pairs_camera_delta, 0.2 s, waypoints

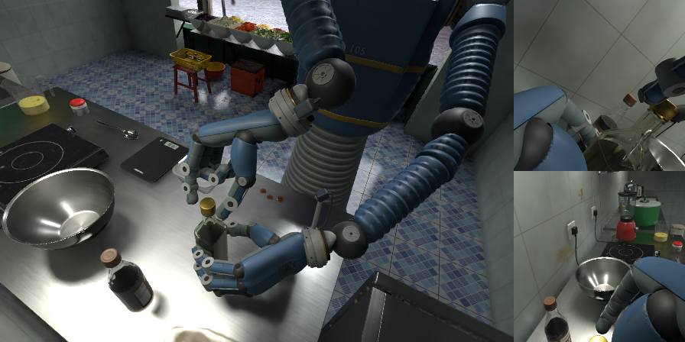R -97 60 516, -31 92 25, -88 -37 30, 26, tips 26 39 198, 28 112 200, 11 70 120, -19 65 106. L -104 171 618, -82 -15 56, 53 -57 63, 55, tips 26 -36 197, 36 -117 200, 7 -118 199, -22 -116 194. Camera 708, 7 -71 -71

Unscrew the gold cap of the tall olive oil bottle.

R: position x=+1 y=+0 z=+2 rotation rx=+0.1 ry=-0.2 rz=-0.3 grip=-6 thumb thumb_x=+0 thumb_y=+6 thumb_z=+0 index index_x=+1 index_y=-7 index_z=+0 middle middle_x=+0 middle_y=+0 middle_z=+0 ring ring_x=+0 ring_y=+0 ring_z=-1 | L: position x=+0 y=+0 z=+0 rotation rx=+0.0 ry=+0.1 rz=+0.0 grip=-15 thumb thumb_x=+2 thumb_y=-34 thumb_z=-9 index index_x=+0 index_y=+22 index_z=-4 middle middle_x=+0 middle_y=+9 middle_z=-2 ring ring_x=+1 ring_y=+4 ring_z=-1
